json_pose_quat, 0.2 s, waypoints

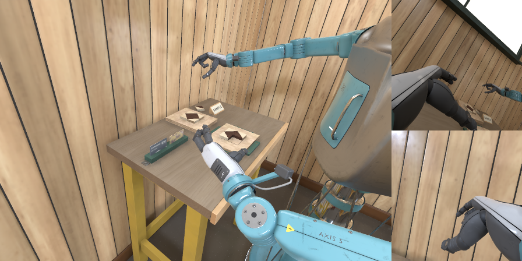R 665 -270 240, 61 40 -68, 79 -35 50, 46, tips 15 5 124, 15 89 126, 7 44 74. L 426 243 199, 6 -99 -12, -95 -2 -31, 96, tips 15 12 123, 21 -106 124, 4 -106 125. Base. Camera 369 697 476, 25 -84 -49, -94 -33 8
{"right": {"position": [0.665, -0.270, 0.240], "rotation": [0.034, 0.721, 0.567, 0.397], "gripper": 0.046, "thumb": [0.015, 0.005, 0.124], "index": [0.015, 0.089, 0.126], "middle": [0.007, 0.044, 0.074]}, "left": {"position": [0.426, 0.243, 0.199], "rotation": [0.371, 0.456, -0.592, 0.551], "gripper": 0.096, "thumb": [0.015, 0.012, 0.123], "index": [0.021, -0.106, 0.124], "middle": [0.004, -0.106, 0.125]}, "base": [0.000, 0.000, 0.000]}

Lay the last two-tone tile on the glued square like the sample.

{"right": {"position": [0.675, -0.272, 0.247], "rotation": [0.060, 0.756, 0.519, 0.394]}}
